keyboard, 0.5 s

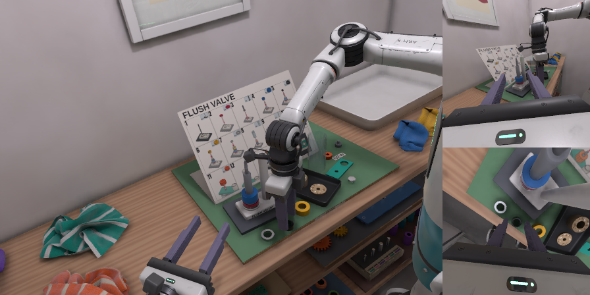R 78 635 585, 0 100 0, 50 0 87, 47. L -102 506 465, 42 0 91, 91 0 -42, 60. Base. Camera 682, -9 55 83, 99 15 0

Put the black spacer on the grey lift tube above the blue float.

R> f17
